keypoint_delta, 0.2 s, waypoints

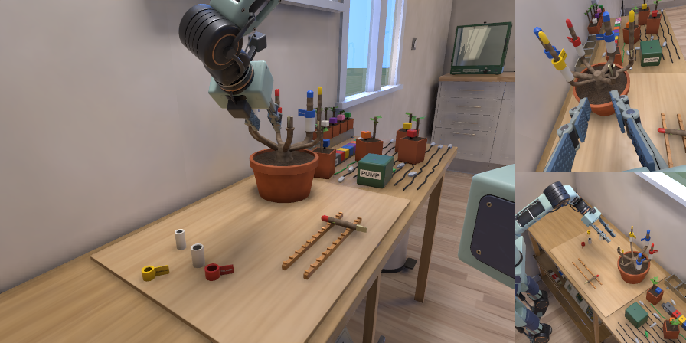R 12 133 697, 26 57 77, 95 -1 -32, 37. Camera 376, -1 33 94, 100 4 0

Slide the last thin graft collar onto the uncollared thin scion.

R480521481471516487475516501
